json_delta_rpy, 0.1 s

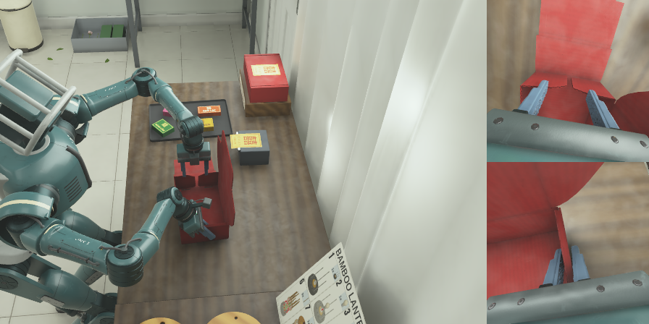R 533 -101 38, 57 -2 -82, 11 -99 10, 14. L 484 133 83, 1 0 -100, 100 6 1, 66. Base. Camera 536 -1081 1341, 7 71 -71, 100 -6 3

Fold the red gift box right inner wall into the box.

{"right": {"position": {"x": 0.4, "y": 0.0, "z": -5.6}, "rotation": {"roll": 0.4, "pitch": 0.3, "yaw": 0.2}, "grip": 0.10}, "left": {"grip": 0.61}}
